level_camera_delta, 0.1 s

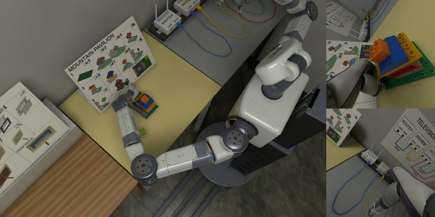R 337 997 959, 0 100 0, -83 0 56, 96, tips 15 -12 123, 21 106 124, 4 106 125, -13 107 122, -28 104 102. L -165 1226 568, -26 95 16, -44 2 -90, 4, tips 13 -32 124, 16 -58 126, 7 -45 63, -10 -43 56, -22 -42 51. Base. Camera 1252, 0 92 39, 100 0 0

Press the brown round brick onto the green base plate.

R500500500 L500501500500500500505t500504500i499496500m500500500r500500500l501501500
